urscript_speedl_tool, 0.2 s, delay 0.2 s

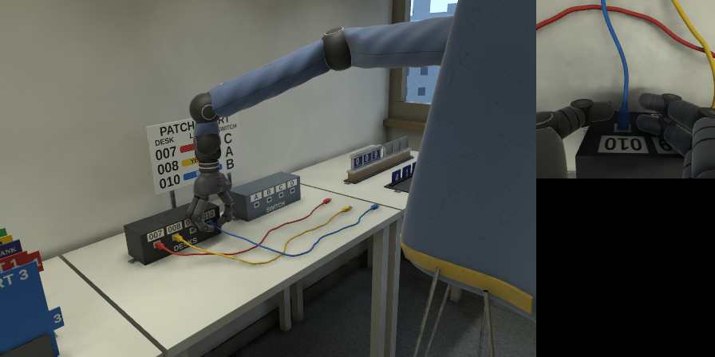R -192 519 1147, -1 100 -7, -70 -5 -71, 29, tips 0 -26 159, 15 25 160, -15 25 160. Base. Camera 565, -2 31 95, 100 5 0

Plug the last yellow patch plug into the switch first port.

speedl(in_tool([0.116, -0.070, -0.105, -0.02, -0.02, 0.26]), a=5)
rq_move(209)
set_thumb([0.000, 0.000, 0.000])
set_index([0.000, 0.000, 0.000])
set_middle([0.000, 0.000, 0.000])
set_base([0.000, 0.000, 0.00])
